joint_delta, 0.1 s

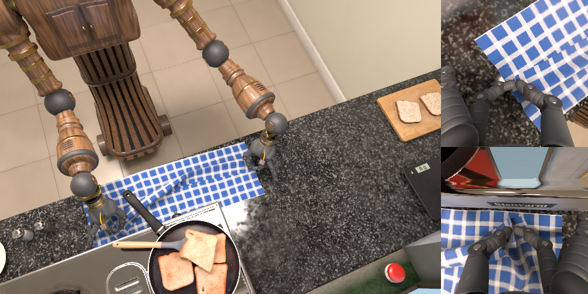R joints 26 -9 77 -3 -74 86, 709 -139 38, 50 10 -86, 12 -99 -5, 1, tips 0 -13 145, 23 100 131, 0 6 147, -23 96 135. L joints 34 26 57 44 -83 34, 669 405 22, 27 -34 -90, -67 -74 8, 0, tips 0 11 142, 23 -98 133, 0 -6 143, -23 -98 132. Torso joints 828. Camera 976 54 1257, -32 20 -93, 37 93 7

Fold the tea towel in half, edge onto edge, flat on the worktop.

R499501503501499500499t500501500i500499501m500499499r500504496 L499498502498501501512t500505502i500496496m500491504r500496497
